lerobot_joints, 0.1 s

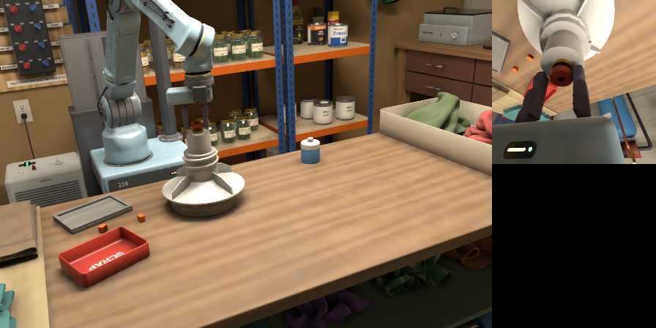R joints -9 24 6 92 -24 74 15, 556 116 212, 0 0 -100, 35 94 1, 35. Torso joints 449. Base. Camera 1591 -224 521, -86 37 -37, 42 91 -6
{"j1.pos": -8.5, "j2.pos": 24.3, "j3.pos": 6.4, "j4.pos": 92.4, "j5.pos": -23.5, "j6.pos": 74.4, "j7.pos": 15.1, "grip.pos": 49, "t1.pos": 449.0, "forward.pos": 0.0, "left.pos": 0.0, "turn_left.pos": 0.0}

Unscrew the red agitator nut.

{"j1.pos": -12.5, "j2.pos": 24.9, "j3.pos": 0.2, "j4.pos": 91.3, "j5.pos": -21.0, "j6.pos": 74.8, "j7.pos": 38.9, "grip.pos": 49, "t1.pos": 449.0, "forward.pos": 0.0, "left.pos": 0.2, "turn_left.pos": 0.0}
